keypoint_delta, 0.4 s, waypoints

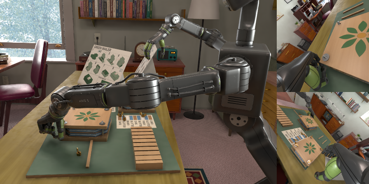R 98 238 1379, 0 100 0, -92 1 -40, 65, tips 15 7 124, 21 87 125, 4 87 125, -13 87 121, -27 90 109. L -308 477 872, 0 100 1, 75 0 -66, 8, tips 18 -30 107, 18 -62 108, 7 -44 69, -10 -40 61, -21 -40 55. Base. Camera 508, 1 31 95, 100 -2 0

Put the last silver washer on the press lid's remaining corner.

R500500500505500502496500498t500500500i500500500m500500500r500500500l500500500 L503428528494500507505500495t500496497i501507497m500500496r500500497l500499497
